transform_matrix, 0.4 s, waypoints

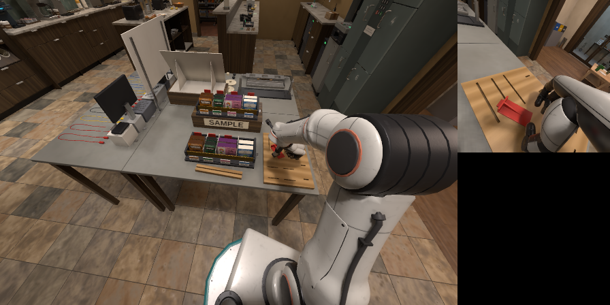R 631 133 36, 10 14 -99, 69 -72 -3, 28, tips 24 32 155, 23 100 157, 9 62 106, -14 57 94, -30 55 84. Base. Camera 11 189 712, 58 26 -77, 41 -91 0
matrix: 0.716 0.690 0.102 0.631 0.677 -0.723 0.138 0.133 0.169 -0.030 -0.985 0.036; gripper: 0.028; thumb: 0.024 0.032 0.155; index: 0.023 0.100 0.157; middle: 0.009 0.062 0.106; ring: -0.014 0.057 0.094; little: -0.030 0.055 0.084
base: 0.000 0.000 0.000

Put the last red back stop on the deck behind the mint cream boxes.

matrix: 0.722 0.684 0.102 0.638 0.672 -0.729 0.127 0.139 0.162 -0.023 -0.987 -0.001; thumb: 0.023 0.032 0.155; index: 0.023 0.100 0.156; ring: -0.014 0.057 0.093
